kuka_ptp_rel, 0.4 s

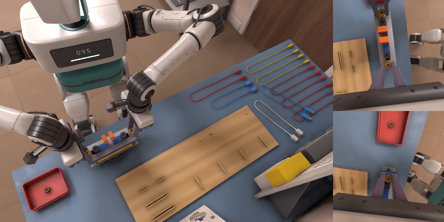R joints 126 26 -115 92 -52 76 -47, 459 -84 111, -3 15 -99, -98 -21 0, 22. L joints 128 32 -112 104 -57 74 -14, 425 92 113, 3 -14 -99, -98 -21 0, 23. Torso joints 209. Base. Camera 759 33 923, -40 22 -89, 34 94 8

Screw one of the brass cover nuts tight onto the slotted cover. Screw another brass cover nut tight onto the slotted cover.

R: PTP_REL {A1 -0.18, A2 -1.48, A3 0.39, A4 -0.50, A5 -0.07, A6 -0.40, A7 1.49}
R: GRIP(36.5)
L: PTP_REL {A1 -0.06, A2 1.52, A3 -0.17, A4 0.30, A5 -0.18, A6 0.56, A7 -1.51}
L: GRIP(37.7)
